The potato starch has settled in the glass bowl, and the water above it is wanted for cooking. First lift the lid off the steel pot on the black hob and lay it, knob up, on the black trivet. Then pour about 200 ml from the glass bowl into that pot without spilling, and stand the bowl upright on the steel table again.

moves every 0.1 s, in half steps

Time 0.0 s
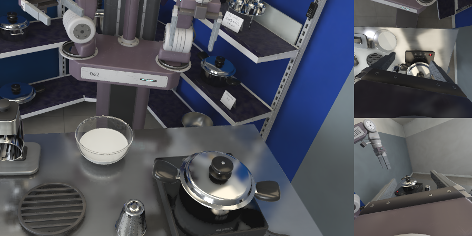C537 R439624516578507437437497422110e437589582 L533630511500600500600500506110e530592567

hold
L505504497
L512512490501498502500
L518522481501490504500
L523528473501482509480
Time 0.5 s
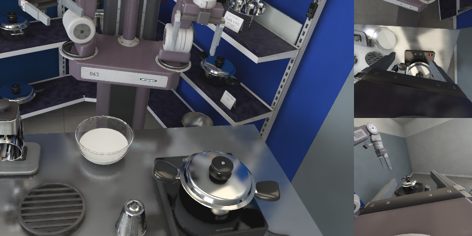C537 R438624516578507437437497422110e437589582 L535633508498600500599502511095e530592565

L525530472502474513500
L523528473501470516500
L519524478502466518500
R501498502 L516520480502466518500
L513520480502466518500
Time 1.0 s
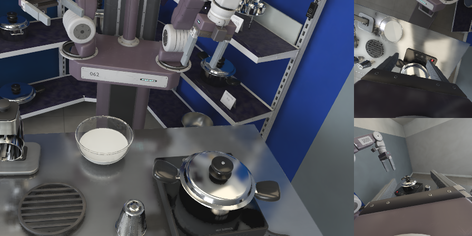C537 R439624516578507437437497422110e437589582 L540640502482598500591517538090e536595559

L513520480502466518500
L515520478502466518500
L516520480502466518500
L516520480502466518500
L515518478502466518500
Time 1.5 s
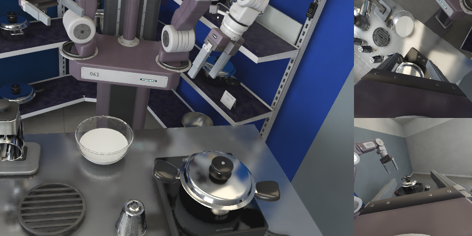C537 R439624516578507437437497422110e437589582 L544645496467594494571529564090e541597556

L515518478502468518500
L516520477502466518500
L516520477502466518500
L516518477502466518500
L516518477502466518500
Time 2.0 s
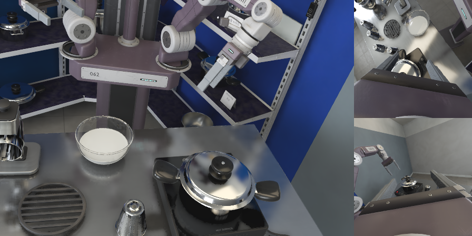C537 R439624516578507437437497422110e437589582 L549651490455588485542536583090e547599555

L516518477501466516500
L516520477501466516500
L516518477502466518500
L516518477502466518500
L518518476502466518500
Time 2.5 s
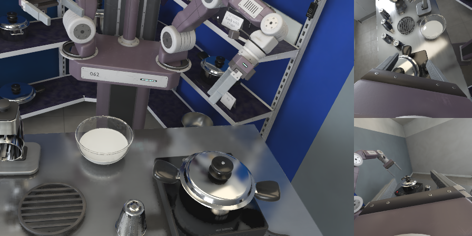C537 R439624516578507437437497422110e437589582 L553656484448580471509539592090e551601555

L519518478502466518500
L519518478502466518500
L518518476501466516500
L518518476501466516500
L518518476502466518500
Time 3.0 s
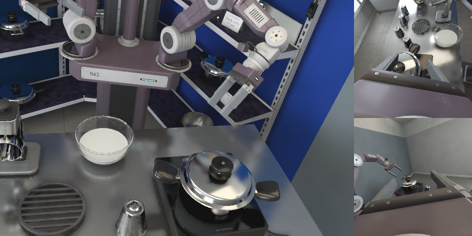C537 R439624516578507437437497422110e437589582 L558661477447572456474535590090e554602555

L519518478502466518500
L518520476502466518500
L518520476502466518500
L518520476502466518500
L518520476502466518500
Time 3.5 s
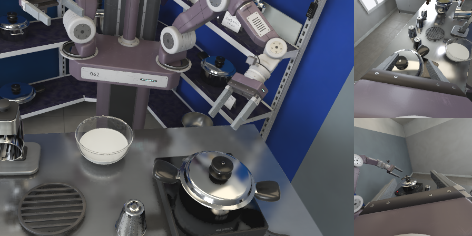C537 R439624516578507437437497422110e437589582 L563667471451565442443526578090e556602555

L518520476502466518500
L518520476504466517500
L516520477504466517500
L514522477502466518500
L512524475502464518500
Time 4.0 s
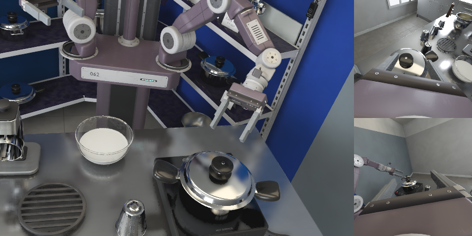C537 R439624516578507437437497422110e437589582 L568673464460559430418512556090e557603555

L512526475502466518500
L510530472503468515500
L508536468502472513500
L502534470501480509500
L496528476501488504500
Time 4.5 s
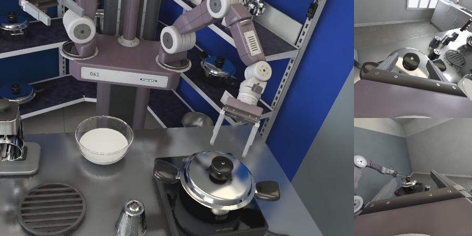C537 R439624516577507437437497422110e437589582 L570681457471556423407501536090e557606551

L496518486
L497508495500498500500
hold
hold
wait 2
L499496503
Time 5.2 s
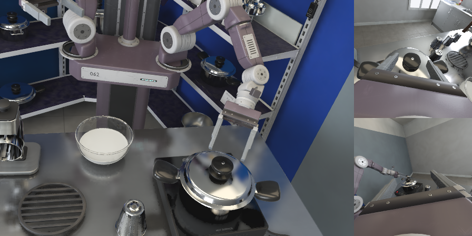C537 R439624516578507437437497422110e437589582 L569683455472556422406500534090e557607549

hold
hold
L497500499
L496510493
L493524486
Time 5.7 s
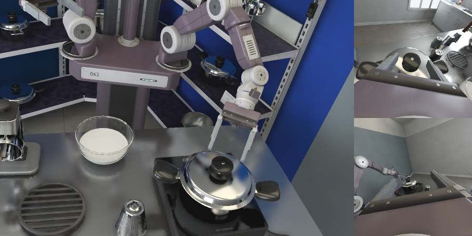C537 R439624516578507437437497422110e437589582 L569684455472556422406500534090e557607549

L492538477
L491546472
L492540477
L493528483
L496512493
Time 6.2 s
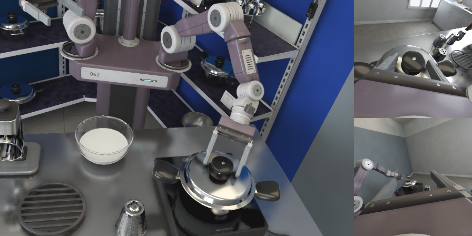C537 R439624516577507437437497422110e437589582 L567694448472556422406500534090e559614542

L497502499
hold
L499498503500500500460
L501498502500500500460
L500498500500500500460
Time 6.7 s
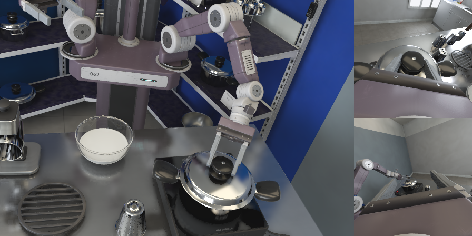C537 R439624516578507437437497422110e437589582 L567694449472556422406500534066e559614541

L500498500500500500460
L498498501500500500490
L498498501500500500490
L498498501500500500490
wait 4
L498486501
L498472501
L500452500
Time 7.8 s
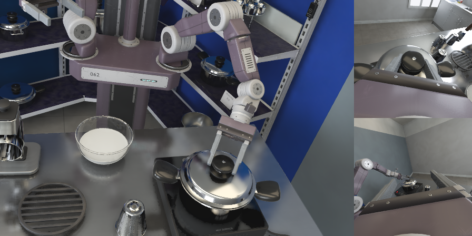C537 R439624515578507437437498422110e437589582 L567692448472557423406500534066e558613542

L499440503
L499442506
L499454506
L499474503
hold
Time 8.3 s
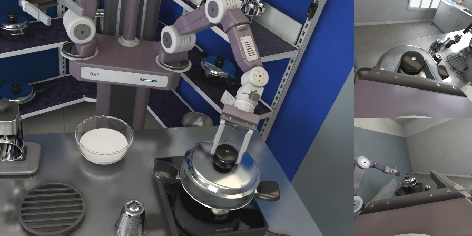C537 R439624516578507437437497422110e437589582 L567682449472557423406500534066e556608546

hold
hold
hold
hold
hold
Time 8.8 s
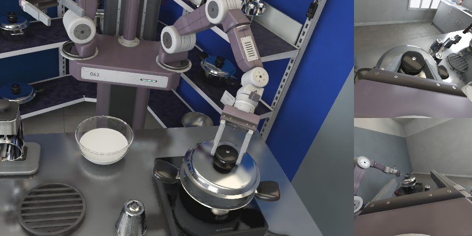C537 R439624516578507437437497422110e437589582 L567682448472557423406500534066e556609546

L496494505498500501500
hold
hold
hold
L487494502
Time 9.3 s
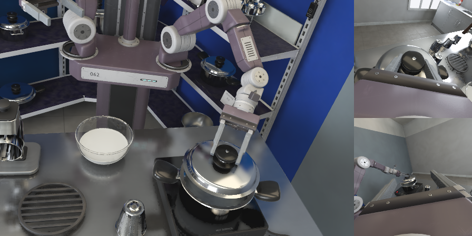C537 R439624516578507437437497422110e437589582 L567682449472556422406500534066e556608546

L471494500
L449496495499502498500
L428498492500504500500
L410500490498508501500
L397500489498512501500
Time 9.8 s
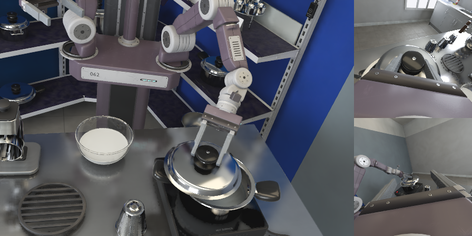C537 R439624516577507437437498422110e437589582 L550683446469556423407500537066e550606545

L391502487500514500500
L389502487500514500500
L390502488498514501500
L391500487498514501500
L391500487500514500500
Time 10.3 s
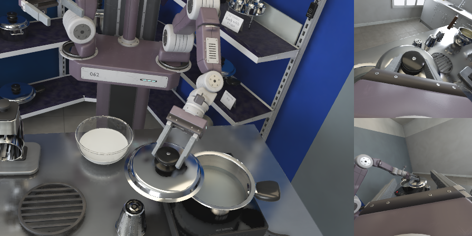C537 R439624516577507437437498422110e437589582 L521685441460556427412500548066e539607540

L391500487500514500500
L391500487499514503500
L391502487499514503500
L393502486498514501500
L393504486498516501500
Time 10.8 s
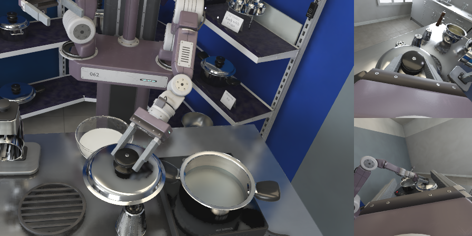C537 R439624516577507437437498422110e437589582 L492687436452556433419500559066e528611535

L393508486498516501500
L396512487498514501500
L397518489498514501500
L399524487498514501500
L403534487498514501500
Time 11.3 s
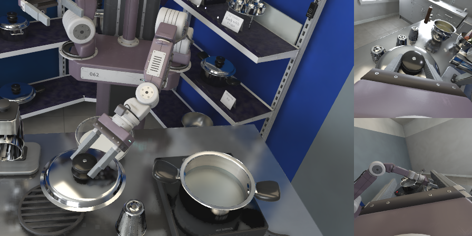C537 R439624516577507437437498422110e437589582 L464693432443556440427500569066e517621528

L409542488498512501500
L417556490500510500500
L430568491500508500500
L453576495498506501500
L475576498
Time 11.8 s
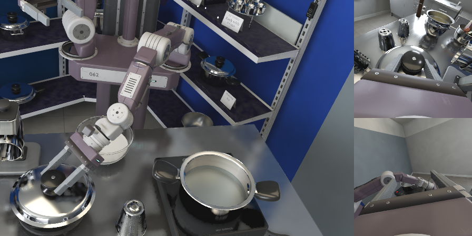C537 R438624516577507437437498422110e437589582 L445711429439556445433500574066e506641521

L490564499
L501548502
L504530502
L504522502500500500518
L504510502
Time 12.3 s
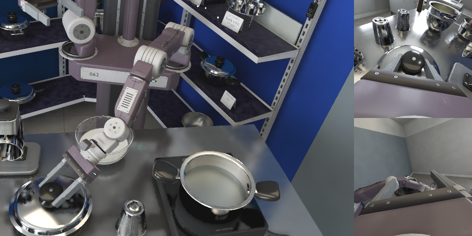C537 R438624516578507437437498422110e437589582 L444722429438556445433500574082e505652519

hold
hold
hold
hold
hold
hold
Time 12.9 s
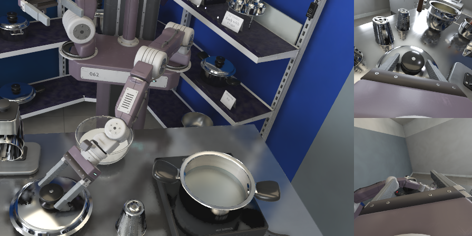C537 R438624516578507437437498422110e437589582 L445723429439556445433500574084e505652519

hold
hold
hold
L506498501
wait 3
L505486504
